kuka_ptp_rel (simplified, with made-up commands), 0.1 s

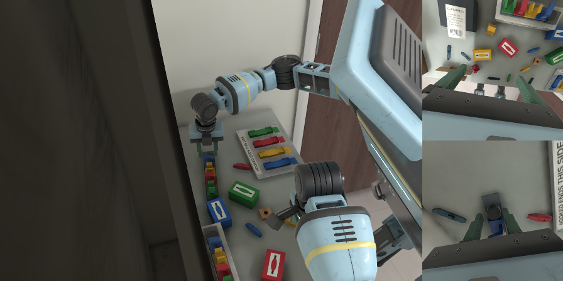R joints 76 63 -57 89 74 -87 118, 503 -450 40, 1 1 -100, -99 11 -1, 44. L joints 121 27 -77 120 -76 101 -85, 365 75 261, 0 0 -100, 0 -100 0, 110. Torso joints 428. Base. Camera 599 477 1012, -9 -71 -70, -98 18 -6

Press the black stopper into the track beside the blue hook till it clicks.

R: PTP_REL {A1 -0.45, A2 -0.20, A3 -0.11, A4 -0.33, A5 -0.26, A6 0.58, A7 -0.11}
